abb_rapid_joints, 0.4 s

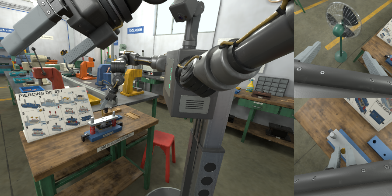R joints 95 29 -105 125 -70 -33 -14, 521 -149 197, 49 15 -86, 28 -96 0, 13. L joints 28 116 14 140 -66 4 -39, 409 450 530, 80 4 -60, -6 -99 -15, 110. Torso joints 796. Base. Camera 237 702 536, 0 -96 -29, -100 -1 6
T_ROB_R: MoveAbsJ [95.2,29.0,-104.6,124.8,-70.3,-33.2,-13.9], vmax, fine, tool0;
T_ROB_R: g_MoveTo 13.3;
T_ROB_L: MoveAbsJ [27.7,116.3,14.3,140.4,-65.5,3.9,-38.5], vmax, fine, tool0;
T_ROB_L: g_MoveTo 110.0;
Set_torso [796.3];
Set_base [0.0,0.0,0.0];

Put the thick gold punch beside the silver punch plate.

T_ROB_R: MoveAbsJ [93.0,27.5,-105.1,123.5,-69.4,-35.7,-15.0], vmax, fine, tool0;
T_ROB_R: g_MoveTo 0.0;
T_ROB_L: MoveAbsJ [27.9,116.1,14.2,140.4,-65.6,3.9,-38.6], vmax, fine, tool0;
